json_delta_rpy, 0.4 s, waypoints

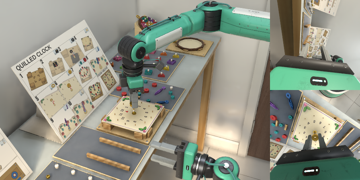R 629 12 83, 0 0 -100, -61 79 0, 24. L 476 188 59, 100 1 1, -1 1 100, 44. Base. Camera 207 874 768, 36 -75 -55, -91 -42 -3

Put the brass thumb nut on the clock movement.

{"right": {"position": {"x": -0.1, "y": -0.5, "z": -3.2}, "rotation": {"roll": 0.0, "pitch": 0.0, "yaw": -0.1}, "grip": 0.00}, "left": {"position": {"x": -0.1, "y": 0.1, "z": -0.1}, "rotation": {"roll": 0.1, "pitch": 0.0, "yaw": 0.0}}}
